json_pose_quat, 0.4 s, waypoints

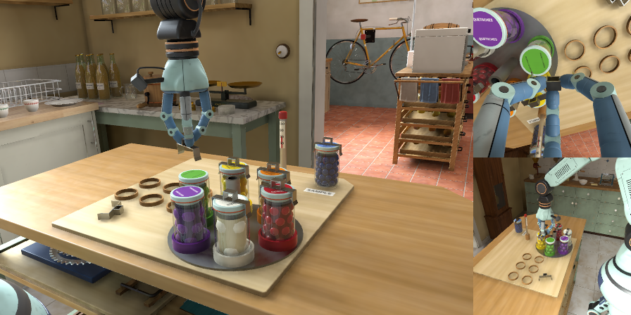R 440 -41 181, 1 0 -100, 81 59 1, 13, tips 0 -16 146, 17 10 147, -6 5 143. Base. Camera -143 -511 366, 81 51 -30, 52 -85 -4
{"arm": {"position": [0.440, -0.041, 0.181], "rotation": [0.003, 0.452, 0.892, 0.003], "gripper": 0.013, "thumb": [0.000, -0.016, 0.146], "index": [0.017, 0.010, 0.147], "middle": [-0.006, 0.005, 0.143]}, "base": [0.000, 0.000, 0.000]}

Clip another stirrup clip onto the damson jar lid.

{"arm": {"position": [0.372, -0.090, 0.183], "rotation": [0.000, 0.309, 0.951, 0.001], "gripper": 0.000, "thumb": [0.000, -0.006, 0.142], "index": [0.006, -0.003, 0.140], "middle": [-0.004, 0.003, 0.141]}}
